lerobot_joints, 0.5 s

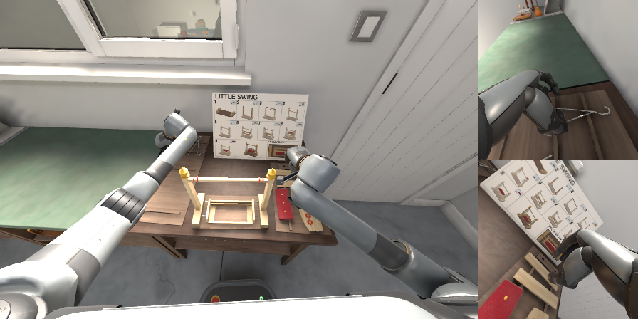R joints 4 48 -31 137 -1 -80 48, 503 -215 883, 25 -17 -95, 97 3 24, 34, tips 17 22 123, 26 72 125, 6 72 125, -13 40 67. L joints 46 22 -29 56 2 -87 130, 738 316 801, 43 -6 -90, 12 -99 12, 20, tips 17 -21 108, 26 -72 109, 6 -44 75, -13 -40 67. Torso joints 593. Base. Camera 129 -3 1346, 67 -3 -74, -4 -100 0
{"right_j1.pos": 4.2, "right_j2.pos": 48.0, "right_j3.pos": -30.5, "right_j4.pos": 136.6, "right_j5.pos": -1.3, "right_j6.pos": -79.8, "right_j7.pos": 48.1, "right_grip.pos": 36, "right_thumb_x.pos": 16.7, "right_thumb_y.pos": 21.6, "right_thumb_z.pos": 123.2, "right_index_x.pos": 25.8, "right_index_y.pos": 72.2, "right_index_z.pos": 124.7, "right_middle_x.pos": 5.6, "right_middle_y.pos": 72.2, "right_middle_z.pos": 125.0, "right_ring_x.pos": -13.1, "right_ring_y.pos": 40.4, "right_ring_z.pos": 66.8, "left_j1.pos": 45.8, "left_j2.pos": 21.8, "left_j3.pos": -29.0, "left_j4.pos": 55.7, "left_j5.pos": 2.0, "left_j6.pos": -86.7, "left_j7.pos": 129.7, "left_grip.pos": 21, "left_thumb_x.pos": 17.1, "left_thumb_y.pos": -20.9, "left_thumb_z.pos": 107.7, "left_index_x.pos": 26.3, "left_index_y.pos": -71.9, "left_index_z.pos": 108.6, "left_middle_x.pos": 5.6, "left_middle_y.pos": -43.7, "left_middle_z.pos": 75.3, "left_ring_x.pos": -13.1, "left_ring_y.pos": -40.2, "left_ring_z.pos": 67.0, "t1.pos": 592.5, "forward.pos": 0.0, "left.pos": 0.0, "turn_left.pos": 0.0}

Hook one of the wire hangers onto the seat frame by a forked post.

{"right_j1.pos": 4.2, "right_j2.pos": 48.0, "right_j3.pos": -30.5, "right_j4.pos": 136.6, "right_j5.pos": -1.3, "right_j6.pos": -79.8, "right_j7.pos": 48.1, "right_grip.pos": 36, "right_thumb_x.pos": 16.6, "right_thumb_y.pos": 21.6, "right_thumb_z.pos": 123.2, "right_index_x.pos": 25.5, "right_index_y.pos": 72.2, "right_index_z.pos": 124.7, "right_middle_x.pos": 5.6, "right_middle_y.pos": 72.2, "right_middle_z.pos": 124.9, "right_ring_x.pos": -13.3, "right_ring_y.pos": 40.4, "right_ring_z.pos": 66.9, "left_j1.pos": 45.8, "left_j2.pos": 21.8, "left_j3.pos": -29.0, "left_j4.pos": 55.7, "left_j5.pos": 2.0, "left_j6.pos": -86.7, "left_j7.pos": 129.7, "left_grip.pos": 21, "left_thumb_x.pos": 17.0, "left_thumb_y.pos": -20.9, "left_thumb_z.pos": 107.7, "left_index_x.pos": 26.1, "left_index_y.pos": -72.1, "left_index_z.pos": 108.6, "left_middle_x.pos": 5.6, "left_middle_y.pos": -43.7, "left_middle_z.pos": 75.4, "left_ring_x.pos": -13.1, "left_ring_y.pos": -40.2, "left_ring_z.pos": 67.1, "t1.pos": 592.5, "forward.pos": 10.8, "left.pos": 0.0, "turn_left.pos": 0.0}
